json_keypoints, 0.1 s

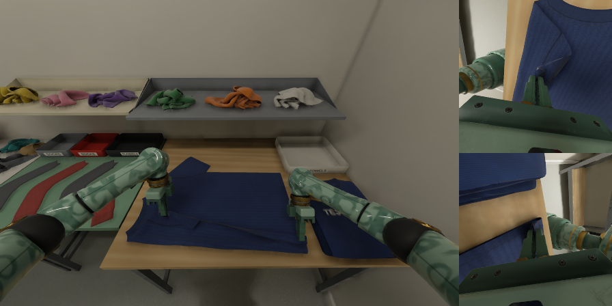R 367 -263 41, -65 -1 -76, -76 0 65, 4. L 433 245 101, -33 0 -94, 94 0 -33, 4. Base. Head 0 40. Camera 132 0 640, 77 0 -64, 0 -100 0
{"right": {"points": [444.0, -262.6, 132.6, 375.9, -263.2, 33.1, 357.3, -263.2, 48.8]}, "left": {"points": [472.4, 245.4, 214.3, 443.9, 245.0, 97.1, 421.2, 244.9, 105.0]}, "base": [0.0, 0.0, 0.000], "head": [-0.001, 0.699]}

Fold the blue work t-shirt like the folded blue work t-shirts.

{"right": {"points": [446.7, -262.6, 128.9, 376.6, -263.2, 31.0, 361.4, -263.2, 44.0]}, "left": {"points": [486.7, 245.3, 202.7, 453.6, 245.0, 87.0, 434.9, 244.9, 94.0]}}
